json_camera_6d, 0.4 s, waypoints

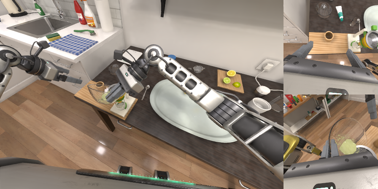R -115 12 372, -73 65 19, -45 -68 58, 5. L -342 -90 502, 37 12 92, 79 49 -38, 110. Base. Head 6 52. Camera 566, 0 -61 -79
{"right": {"position": [-0.115, 0.012, 0.372], "rotation": [-0.508, -0.338, -0.792, -0.449, -0.681, 0.579], "gripper": 0.005}, "left": {"position": [-0.342, -0.090, 0.502], "rotation": [0.494, -0.865, -0.087, 0.787, 0.487, -0.379], "gripper": 0.110}, "base": [0.000, 0.000, 0.000], "head": [0.106, 0.909]}

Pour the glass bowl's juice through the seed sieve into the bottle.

{"right": {"position": [-0.110, -0.003, 0.378], "rotation": [-0.454, -0.491, -0.743, -0.456, -0.588, 0.668], "gripper": 0.000}, "left": {"position": [-0.342, -0.090, 0.502], "rotation": [0.494, -0.865, -0.087, 0.787, 0.487, -0.379], "gripper": 0.110}, "base": [0.000, 0.000, 0.000], "head": [0.107, 0.909]}
